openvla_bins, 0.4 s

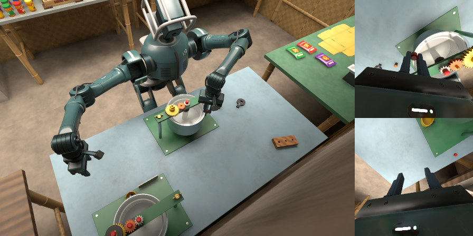R -359 193 787, -5 55 83, 17 83 -53, 55. L 151 -39 990, -4 55 83, -97 -21 9, 17. Base. Camera 1061, 5 -55 -84

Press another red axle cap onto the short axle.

128 128 128 128 128 128 128 62 90 109 127 131 135 0 128 128 128
